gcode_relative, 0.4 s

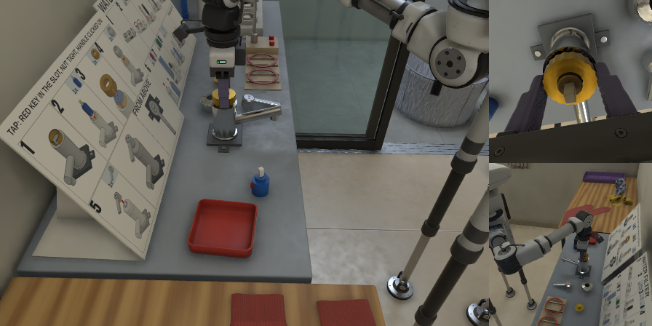R 692 166 110, -1 0 -100, 35 -94 0, 50. Camera 383 856 575, 27 -70 -66, -93 -36 1

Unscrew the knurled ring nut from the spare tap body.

G91 G1 X-0.5 Y0.2 Z0.2 A0.5 B-0.1 C46.3 S37.3
